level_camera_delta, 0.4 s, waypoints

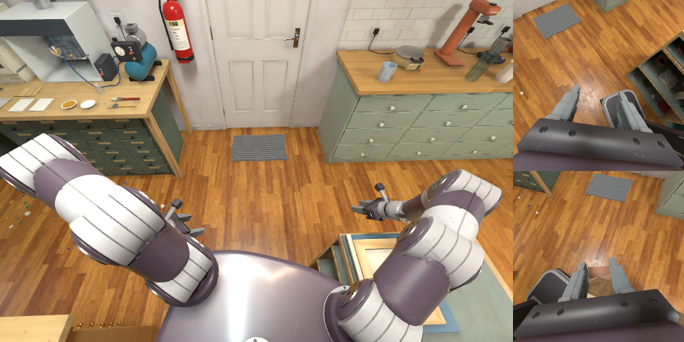R 443 809 395, -29 82 50, 86 -1 51, 39. L -232 721 278, 39 82 42, 73 1 -69, 66. Base. Camera 933, 0 81 59, 100 0 0

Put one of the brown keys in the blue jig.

R498498497500500500490 L498500497500500500500 B468489386
